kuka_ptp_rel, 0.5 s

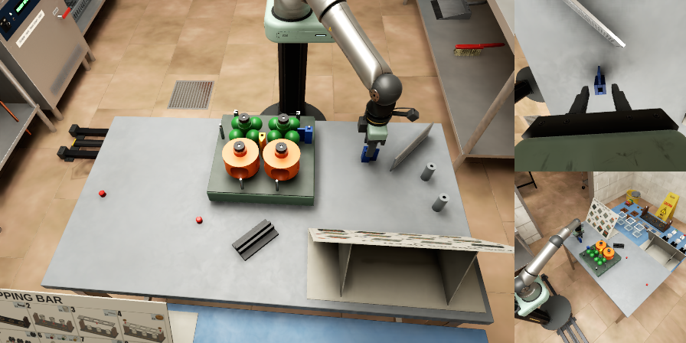R joints -8 66 33 55 -32 67 126, 684 256 68, 0 0 -100, 100 0 0, 42. Torso joints 579. Base. Camera 1370 47 912, -56 -11 -82, -10 99 -7

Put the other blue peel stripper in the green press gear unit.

PTP_REL {A1 -0.37, A2 1.77, A3 -0.87, A4 -0.08, A5 -0.12, A6 -1.84, A7 0.02}
GRIP(11.1)
